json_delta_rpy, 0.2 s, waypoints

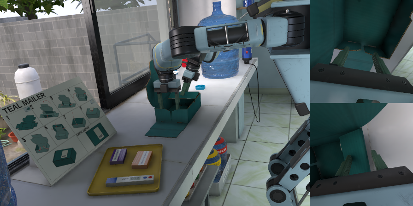R 530 -70 86, 38 1 -92, 1 -100 -1, 56. L 536 145 81, -1 0 -100, -100 1 1, 67. Base. Camera 62 1327 524, 40 -86 -31, -92 -38 -11

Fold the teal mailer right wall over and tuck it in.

{"right": {"position": {"x": 3.5, "y": 0.2, "z": -23.6}, "rotation": {"roll": 0.2, "pitch": -7.2, "yaw": -0.1}}, "left": {"position": {"x": -1.2, "y": 1.1, "z": -6.4}, "rotation": {"roll": 0.1, "pitch": 0.6, "yaw": 0.1}}, "base": {"forward": 0.0, "left": -0.1, "turn_left": 0.0}}
